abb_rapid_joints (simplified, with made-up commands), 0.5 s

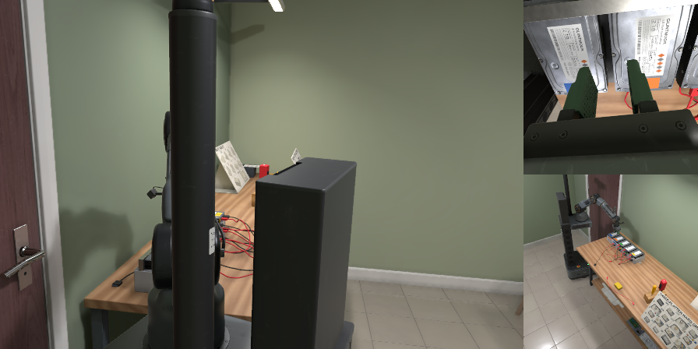R joints 56 46 77 12 55 -83, 396 -449 163, 16 6 -98, 34 -94 0, 37. Torso joints 548. Base. Camera -312 563 598, 37 -90 -20, -92 -39 3
MoveAbsJ [56.5,46.4,76.9,12.0,55.1,-82.9], v10, fine, tool0;
g_MoveTo 37.0;
Set_torso [548.1];
Set_base [0.0,0.0,0.0];

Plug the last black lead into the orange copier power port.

MoveAbsJ [46.3,53.3,65.9,11.1,63.9,-109.9], v300, fine, tool0;
